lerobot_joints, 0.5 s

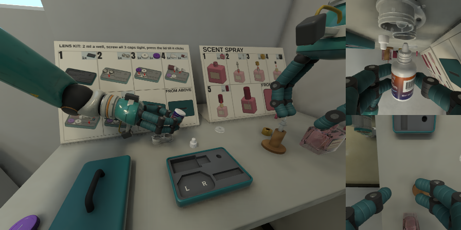R joints 102 100 -87 142 96 -75 60, 313 -289 131, -1 0 -100, 100 6 -1, 32, tips 0 -25 145, 12 24 147, -12 24 147. L joints 108 35 -127 83 -127 -46 121, 467 -95 66, -13 -95 -27, 99 -14 0, 26, tips 0 22 145, 12 -21 146, -12 -21 147. Torso joints 445. Base. Head -14 26. Camera 194 -23 216, 87 -22 -44, -25 -97 0
{"right_j1.pos": 102.3, "right_j2.pos": 99.8, "right_j3.pos": -87.0, "right_j4.pos": 141.7, "right_j5.pos": 96.5, "right_j6.pos": -75.0, "right_j7.pos": 59.9, "right_grip.pos": 25, "right_thumb_x.pos": 0.0, "right_thumb_y.pos": -25.1, "right_thumb_z.pos": 145.5, "right_index_x.pos": 11.5, "right_index_y.pos": 24.0, "right_index_z.pos": 146.7, "right_middle_x.pos": -11.5, "right_middle_y.pos": 24.0, "right_middle_z.pos": 146.7, "left_j1.pos": 107.5, "left_j2.pos": 34.6, "left_j3.pos": -127.2, "left_j4.pos": 82.8, "left_j5.pos": -126.9, "left_j6.pos": -45.9, "left_j7.pos": 121.4, "left_grip.pos": 20, "left_thumb_x.pos": 0.0, "left_thumb_y.pos": 21.5, "left_thumb_z.pos": 145.2, "left_index_x.pos": 11.5, "left_index_y.pos": -21.1, "left_index_z.pos": 146.4, "left_middle_x.pos": -11.5, "left_middle_y.pos": -21.5, "left_middle_z.pos": 146.7, "t1.pos": 444.9, "forward.pos": 0.0, "left.pos": 0.0, "turn_left.pos": 0.0, "pan.pos": -14.2, "tilt.pos": 25.8}

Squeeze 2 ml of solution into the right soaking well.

{"right_j1.pos": 102.3, "right_j2.pos": 99.8, "right_j3.pos": -87.0, "right_j4.pos": 141.7, "right_j5.pos": 96.5, "right_j6.pos": -75.0, "right_j7.pos": 59.9, "right_grip.pos": 26, "right_thumb_x.pos": 0.0, "right_thumb_y.pos": -25.9, "right_thumb_z.pos": 145.5, "right_index_x.pos": 11.5, "right_index_y.pos": 24.1, "right_index_z.pos": 146.7, "right_middle_x.pos": -11.5, "right_middle_y.pos": 23.7, "right_middle_z.pos": 146.5, "left_j1.pos": 107.5, "left_j2.pos": 34.6, "left_j3.pos": -127.2, "left_j4.pos": 82.8, "left_j5.pos": -126.9, "left_j6.pos": -45.9, "left_j7.pos": 121.4, "left_grip.pos": 9, "left_thumb_x.pos": 0.0, "left_thumb_y.pos": 9.4, "left_thumb_z.pos": 140.5, "left_index_x.pos": 11.5, "left_index_y.pos": -10.2, "left_index_z.pos": 142.7, "left_middle_x.pos": -11.5, "left_middle_y.pos": -12.4, "left_middle_z.pos": 144.3, "t1.pos": 444.9, "forward.pos": 0.0, "left.pos": 0.0, "turn_left.pos": 0.0, "pan.pos": -14.3, "tilt.pos": 25.7}
